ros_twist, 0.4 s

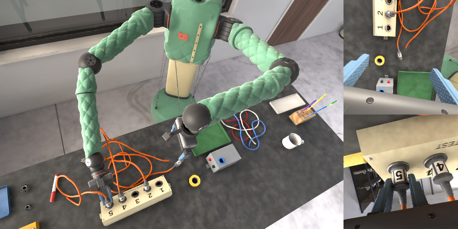R 1155 -228 939, 79 55 -28, -58 82 -2, 27. L 924 36 1274, 6 -13 -99, -91 -42 0, 110. Camera 1223 -14 1986, -51 0 -86, -18 98 11

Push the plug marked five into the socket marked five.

right_twist: {linear: {x: -0.009, y: -0.010, z: 0.024}, angular: {x: 0.00, y: 0.01, z: 0.00}}
right_gripper: {position: 0.000}
left_twist: {linear: {x: 0.005, y: 0.001, z: -0.003}, angular: {x: 0.00, y: 0.00, z: 0.00}}
left_gripper: {position: 0.110}
